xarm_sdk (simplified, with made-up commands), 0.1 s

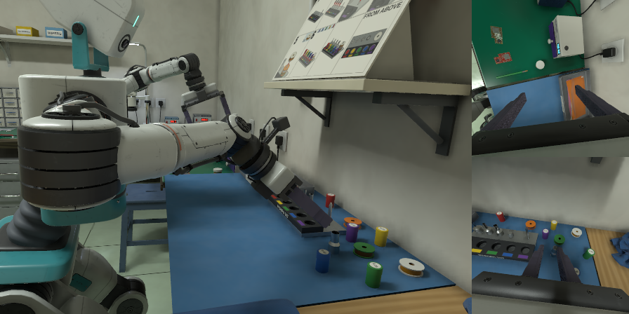R 503 -388 77, 76 -10 -65, -14 -99 -1, 34. L 465 221 169, 37 -6 -93, 92 -13 37, 128. Base. Camera 111 -880 326, 37 91 -21, 93 -37 4
right.set_servo_cartesian([502.5, -388.0, 76.7, -179.5, -49.7, -8.5])
right.set_gripper_position(226)
left.set_servo_cartesian([464.6, 221.5, 169.2, 158.1, 0.1, 81.6])
left.set_gripper_position(850)
base.move(0.0, 0.0, 0.0)

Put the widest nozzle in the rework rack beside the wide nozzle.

right.set_servo_cartesian([505.7, -401.1, 61.0, -179.7, -49.7, -8.5])
left.set_servo_cartesian([464.7, 221.5, 169.3, 158.1, 0.0, 81.7])
